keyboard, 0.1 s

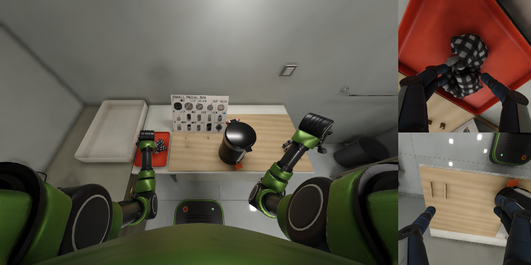R 499 607 300, 7 100 6, -98 8 -20, 109, tips 0 -64 146, 12 62 147, -12 63 147. L -329 859 427, 0 100 0, -57 0 82, 60, tips 0 39 146, 12 -38 147, -12 -38 147. Base. Head 0 58. Camera 1762, 0 85 53, 100 0 0

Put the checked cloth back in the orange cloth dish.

L> r13 x1
